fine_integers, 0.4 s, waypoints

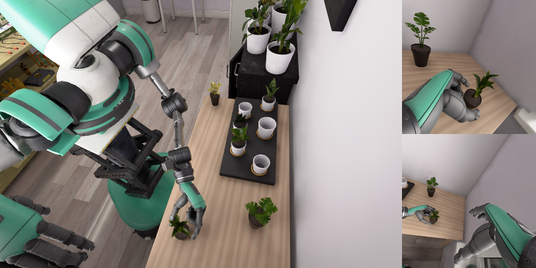R 372 -380 363, 2 14 -99, 99 -15 0, 96, tips 15 -12 123, 21 106 124, 4 106 125, -13 107 122, -28 104 102. L 491 -252 60, -7 -85 -52, -100 8 -1, 40, tips 15 -9 124, 15 -85 126, 6 -43 74, -10 -40 66, -21 -39 60. Camera 645 -356 723, -30 54 -79, 91 40 -7
37170,-38034,36298,-23056,-19860,-1648,9600,1495,-1205,12306,2110,10566,12423,396,10634,12532,-1253,10670,12162,-2815,10437,10222,49113,-25246,6006,15196,-16614,8597,4048,1519,-868,12448,1480,-8492,12590,645,-4339,7412,-1008,-4005,6585,-2147,-3917,5965

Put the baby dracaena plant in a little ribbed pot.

37169,-37995,36315,-23053,-19860,-1650,9600,1492,-1200,12307,2112,10562,12425,393,10631,12533,-1256,10666,12164,-2816,10434,10224,49021,-25453,5984,15212,-16604,8609,2909,1519,-1968,12448,1480,-7592,12590,647,-4322,7387,-1015,-4047,6551,-2083,-3941,5889
